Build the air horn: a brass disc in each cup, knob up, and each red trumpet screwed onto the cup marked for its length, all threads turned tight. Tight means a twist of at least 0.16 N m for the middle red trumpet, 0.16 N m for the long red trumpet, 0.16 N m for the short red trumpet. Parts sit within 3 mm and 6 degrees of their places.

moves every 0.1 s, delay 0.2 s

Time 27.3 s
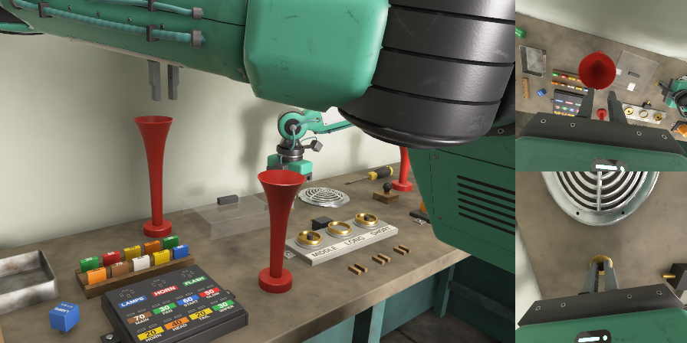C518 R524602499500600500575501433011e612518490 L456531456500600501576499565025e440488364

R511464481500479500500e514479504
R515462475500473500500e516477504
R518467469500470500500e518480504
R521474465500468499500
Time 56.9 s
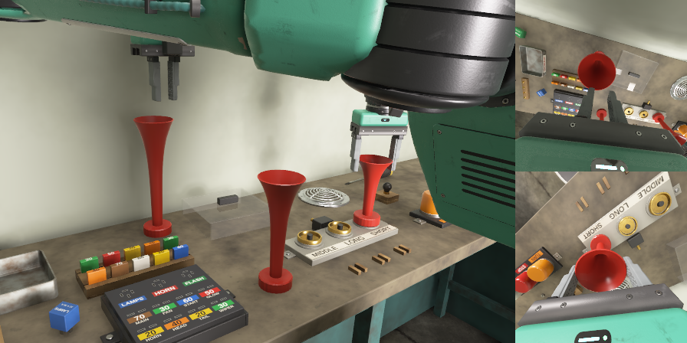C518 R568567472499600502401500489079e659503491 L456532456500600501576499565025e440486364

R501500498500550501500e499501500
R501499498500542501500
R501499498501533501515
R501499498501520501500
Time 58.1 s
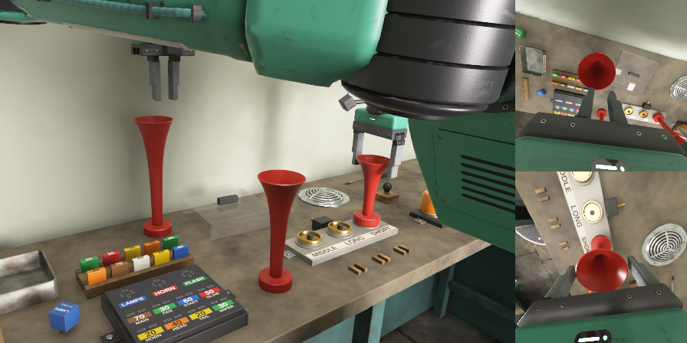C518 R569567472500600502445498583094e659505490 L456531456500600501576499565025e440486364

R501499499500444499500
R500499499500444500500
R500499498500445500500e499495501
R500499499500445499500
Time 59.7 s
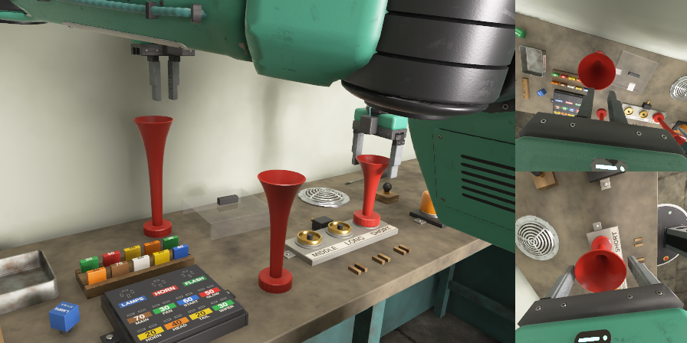C518 R569567472500600502563502423094e658500491 L456531456500600501576499565025e440486364

R500499499500445499500
R500499499500445499500e498496501
R500499499500446499500
R500499499500456499500
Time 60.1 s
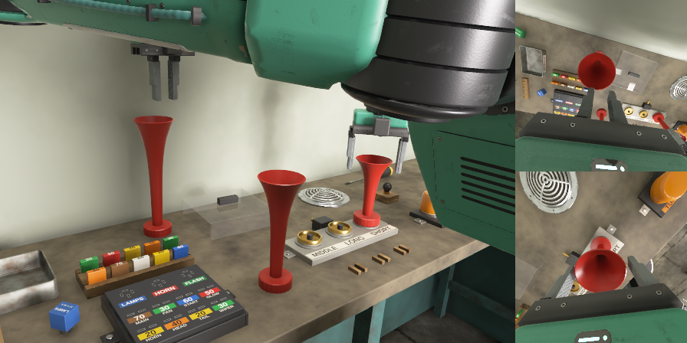C518 R569567472500600502600500495094e658498491 L456531456500600501576499565025e440486364

R501500499500466499478
R501499499500480500500
R501499499500491500500
hold
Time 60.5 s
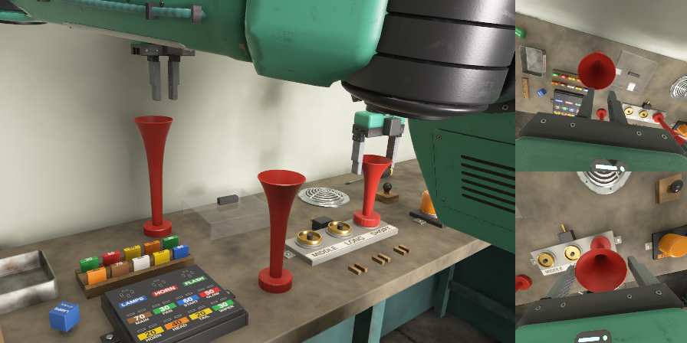C518 R569567472500600502582499558093e658497491 L456531456500600501576499565025e440486364

hold
hold
hold
R500499499500522500500
R500499499500543501500e498500501
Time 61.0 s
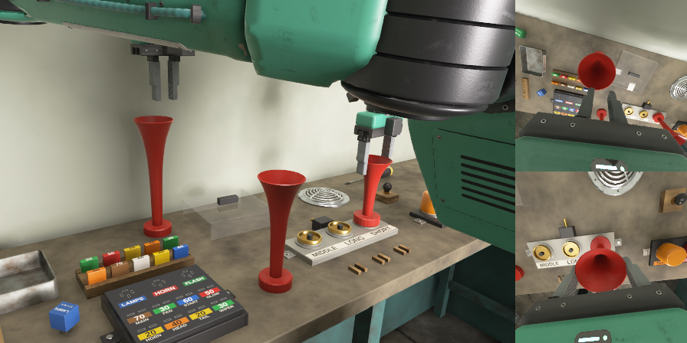C518 R569567472500600502577499564076e658497491 L456531456500600501576499565025e440486364

R501499499500551501500
R501499499500551501500
R501499499501550502500
R501499499501550502500e501501500
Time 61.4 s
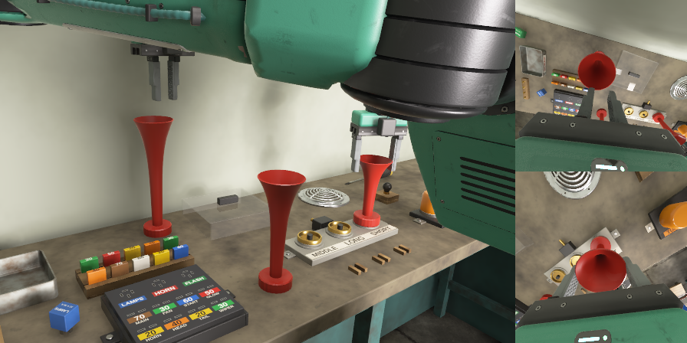C518 R569567472501600502600499509076e657497491 L456531456500600501576499565025e440486364

R501499499501551502500
R501499499501551502500
R501499499502551502500
R501499499502552502500
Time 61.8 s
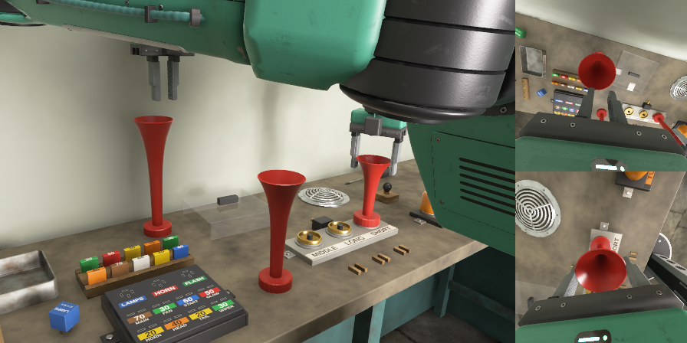C518 R568567472501600501578500438076e657498491 L456531456500600501576499565025e440486364

R501499499502551502500e501502499
R502499499502550501500 Le501500502
R502500499502551501500e498502500
R502500499502551500500
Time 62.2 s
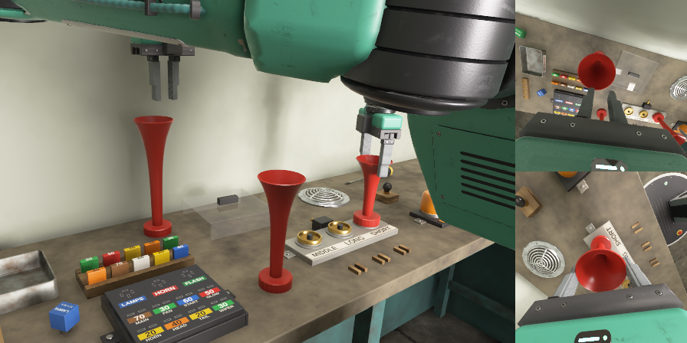C518 R568567472500600500513500401076e658500491 L456531456500600501576499565025e440485364

R502500499502551500500
R502500498501551500500
R502500498501551500500e498501501
R502500498501549500500
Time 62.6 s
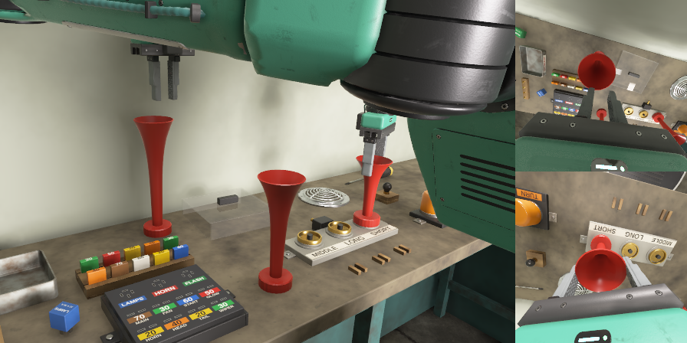C518 R568567472499600501440500420076e659502491 L456531456500600501576499565025e440485364

R502499498500540500500
R502499497500530500500
R502499497500525500500
R501499497500524500500
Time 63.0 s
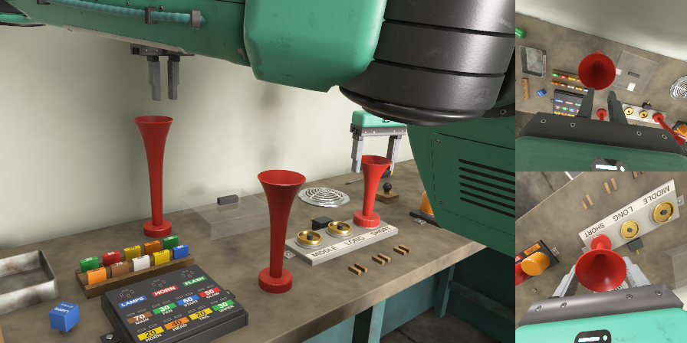C518 R568567472500600502404500473076e659503491 L456531456500600501576499565025e440486364

R501499497500524500500
R501499497500524500500
R501499497500524501500
R501499497500524501500e500499500
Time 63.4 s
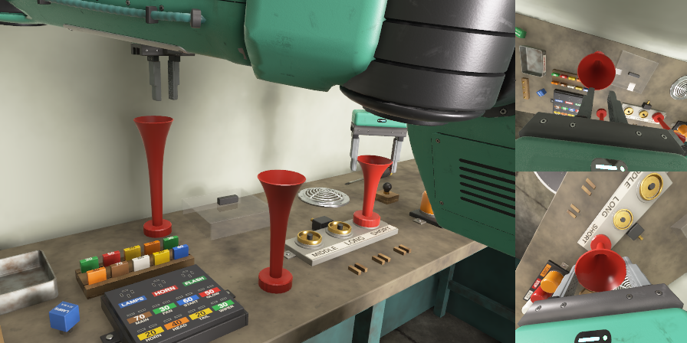C518 R568567472500600502400500510076e659504491 L456531456500600501576499565025e440486364

R501499497500525501500
R500499499500496500500
hold
hold
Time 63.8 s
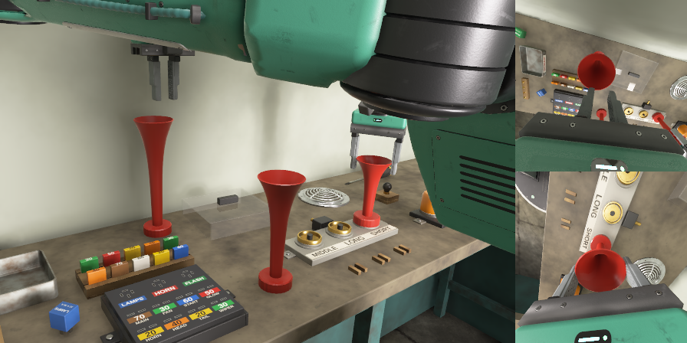C518 R569567472500600501409500540076e659504491 L456531456500600501576499565025e440486364

hold
hold
R501499498500499500517
hold
hold
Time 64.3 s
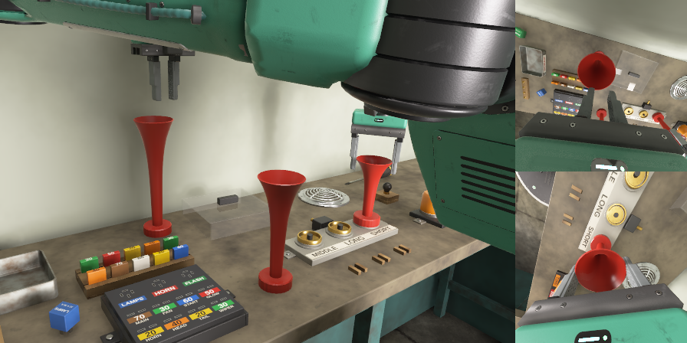C518 R568567472500600501404500529076e659504491 L456531456500600501576499565025e440486364

hold
R500498499
R498491497
R495483493500499500511
R491479488501494500500
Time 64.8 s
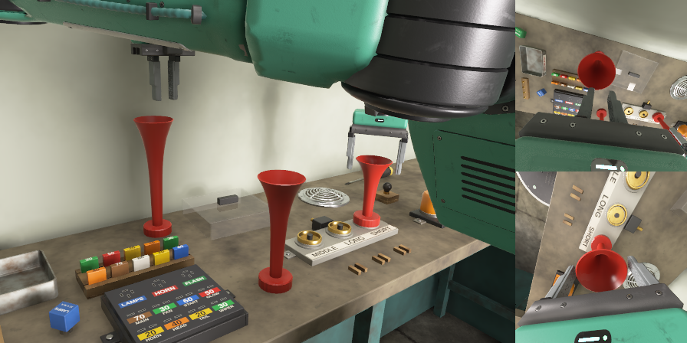C518 R569567472500600501404500529093e659504491 L456531456500600501576499565025e440486364

R487480483500488500500
R480480477500480500500
R475480471500473500500
R472482468500468500500
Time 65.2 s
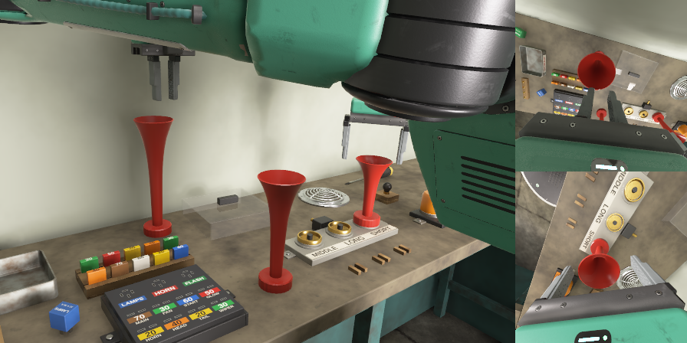C518 R565560467500600502402500520104e654501492 L456531456500600501576499565025e440486364

R471485467500466500500
R471487469500465500500
R471488470499465500500e455493501
R472489471499465500500
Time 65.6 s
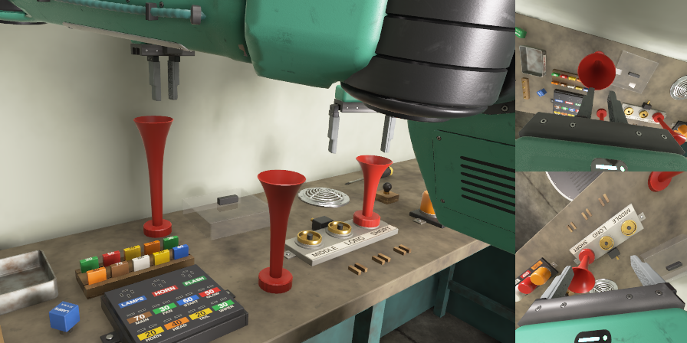C518 R554552454500600502403500474104e637498494 L456531456500600501576499565025e440486364

R473490471500465500500
R474489471500465500500
R473488471500465500500
R472488470500464500500
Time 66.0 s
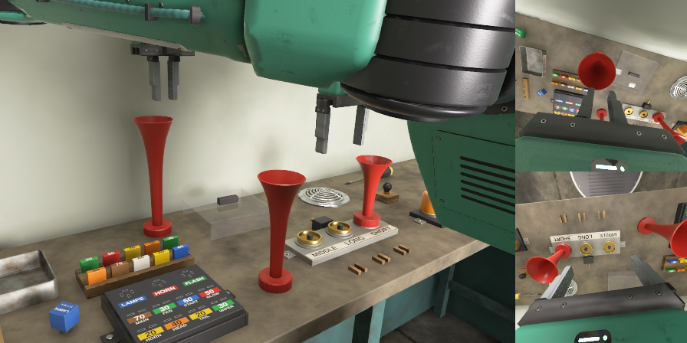C518 R542548441500600501431501428104e618495493 L456531456500600501576499565025e440486364

R472489469500464500500
R471491468500465500500
R470493468500467501500
R472499470499472501500
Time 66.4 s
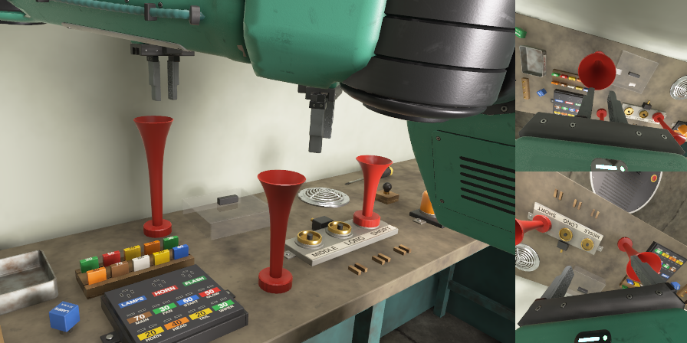C518 R530543428500600502477502403104e599493488 L456531456500600501576499565025e440486364

R476504474499478500500
R482510479500485500500
R487512485500492501500
R493512491
